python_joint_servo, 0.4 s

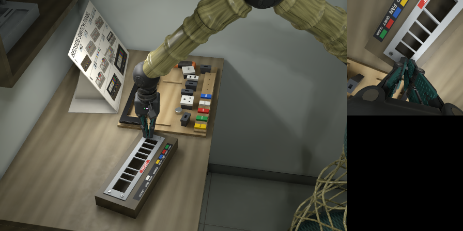R joints 129 -6 -28 102 43 -39 63, 727 -412 846, 1 1 -100, 92 -40 1, 7. Torso joints 584. Base. Camera 1052 649 1868, -28 -70 -65, -93 37 0
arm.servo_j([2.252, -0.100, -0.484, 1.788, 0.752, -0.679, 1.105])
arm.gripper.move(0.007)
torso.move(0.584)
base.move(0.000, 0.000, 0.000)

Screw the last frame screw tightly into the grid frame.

arm.servo_j([2.188, -0.219, -0.603, 1.799, 0.942, -0.778, 1.656])
arm.gripper.move(0.000)
